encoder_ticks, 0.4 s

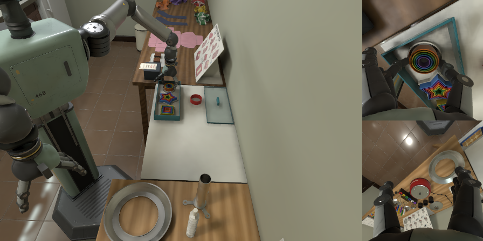R joints 145 38 -126 122 -70 36 76, 439 -204 356, 0 0 -100, 0 100 0, 126, tips 0 -75 145, 23 74 147, 0 74 147, -23 74 147. L joints 76 122 -111 100 -59 1 -106, 99 670 46, -5 -1 -100, 99 13 -5, 61, tips 0 43 145, 23 -94 136, 0 -36 147, -23 -93 137. Torso joints 770. Base. Camera 860 -241 896, -41 58 -70, 79 61 5
3695,2485,616,3431,1247,2455,2912,126,0,-75,145,23,74,147,0,74,147,-23,74,147,2914,3436,782,3186,1379,2059,847,61,0,43,145,23,-94,136,0,-36,147,-23,-93,137,770,0,0,2048

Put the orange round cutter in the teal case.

3695,2485,616,3430,1247,2455,2912,126,0,-75,145,23,74,147,0,74,147,-23,74,147,2915,3434,777,3186,1384,2057,848,59,0,43,145,23,-94,136,0,-36,147,-23,-93,137,770,0,0,2048
